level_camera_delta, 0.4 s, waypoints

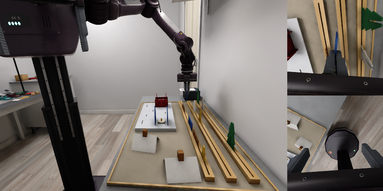R -167 -29 254, 0 100 0, -89 0 -45, 110. L 252 233 821, 1 100 0, 94 -1 -33, 2. Base. Camera 349, -2 27 96, 100 7 0

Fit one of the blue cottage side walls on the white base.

R501501499500500500500 L437482442500555501498 B500500500
